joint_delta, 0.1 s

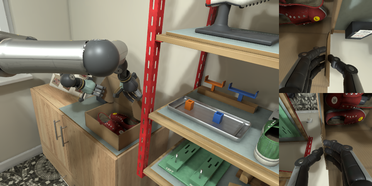R joints 102 63 -109 107 -57 -20 41, 629 -353 284, 52 -2 -85, 2 100 -1, 0, tips 0 -11 145, 23 3 145, 0 4 145, -23 6 144. L joints 72 9 -99 95 -39 -75 44, 628 -88 229, 86 -10 -51, 12 99 1, 0, tips 0 13 144, 23 -5 147, 0 -3 144, -23 0 145. Torso joints 860. Base. Camera -59 -926 755, 70 56 -44, 65 -76 6

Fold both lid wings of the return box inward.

R448581481607639367443500t500518491i500493497m500494497r500498499 L569439298501649434552500t500483492i500513493m500505498r500503498 B500500500
